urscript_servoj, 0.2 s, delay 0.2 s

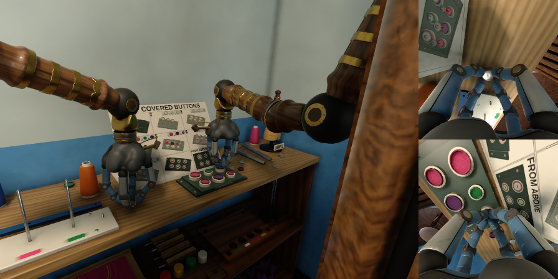R joints -54 13 53 91 -10 -98 59, 600 -152 50, 0 0 -100, 52 -86 0, 7, tips 0 -13 179, 14 0 179, -1 14 180, -15 0 180. L joints 56 58 -125 101 -131 68 -46, 512 211 24, 0 0 -100, -32 -95 0, 28, tips 0 24 178, 25 0 178, 0 -23 178, -24 0 178. Torso joints 616. Base. Camera -100 281 392, 84 -45 -29, -46 -89 4
servoj([-0.9349, 0.2297, 0.9254, 1.5828, -0.1825, -1.7161, 1.0213]) # right
rq_move(246) # right
set_thumb([0.000, -0.013, 0.179]) # right
set_index([0.014, 0.000, 0.179]) # right
set_middle([-0.001, 0.014, 0.180]) # right
set_ring([-0.015, 0.000, 0.180]) # right
servoj([0.9820, 1.0180, -2.1759, 1.7620, -2.2842, 1.1859, -0.7975]) # left
rq_move(219) # left
set_thumb([0.000, 0.024, 0.178]) # left
set_index([0.025, 0.000, 0.178]) # left
set_middle([0.000, -0.023, 0.178]) # left
set_ring([-0.024, 0.000, 0.178]) # left
set_torso([0.616])
set_base([0.000, 0.000, 0.0000])

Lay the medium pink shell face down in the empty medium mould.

servoj([-0.9357, 0.2275, 0.9261, 1.5782, -0.1801, -1.7100, 1.0228]) # right
rq_move(255) # right
set_thumb([0.000, -0.008, 0.177]) # right
set_index([0.007, 0.000, 0.175]) # right
set_middle([0.000, 0.006, 0.176]) # right
set_ring([-0.007, 0.000, 0.176]) # right
servoj([0.9824, 1.0113, -2.1784, 1.7525, -2.2908, 1.1788, -0.8000]) # left
set_thumb([0.000, 0.024, 0.179]) # left
set_index([0.024, 0.000, 0.179]) # left
set_middle([0.000, -0.024, 0.179]) # left
set_ring([-0.023, 0.000, 0.179]) # left
set_base([0.000, 0.000, -0.0004])
